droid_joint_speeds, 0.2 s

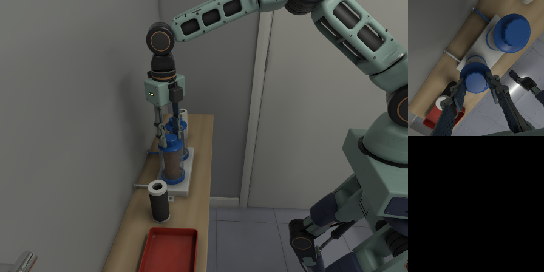R joints 20 48 35 72 -27 68 -133, 635 0 196, 0 0 -100, -52 -86 0, 45. Torso joints 383. Base. Camera 434 610 611, 13 -83 -55, -99 -15 0

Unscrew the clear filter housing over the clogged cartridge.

[0.23, 0.13, 0.47, 0.00, -0.39, 0.12, -1.57, 0.75, -0.003, 0.000, 0.000, 0.00]
